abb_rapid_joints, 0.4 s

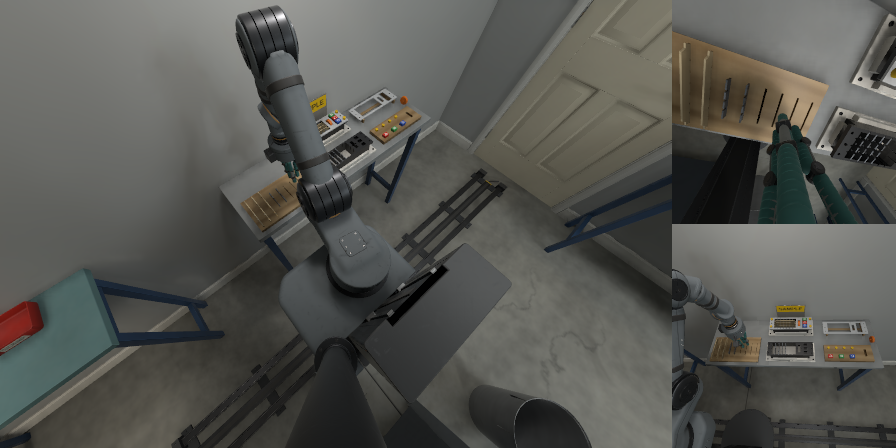R joints 10 2 37 124 -6 22 -78, 517 -95 69, 0 0 -100, 87 -49 0, 18. Torso joints 864. Base. Camera -14 129 799, 32 -27 -91, -64 -77 0
MoveAbsJ [10.0,2.4,37.0,124.0,-6.4,21.9,-77.9], vmax, fine, tool0;
g_MoveTo 18.5;
Set_torso [863.6];
Set_base [0.0,0.0,0.0];

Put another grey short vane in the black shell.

MoveAbsJ [2.9,0.2,38.9,125.7,-2.9,17.8,-69.5], vmax, fine, tool0;
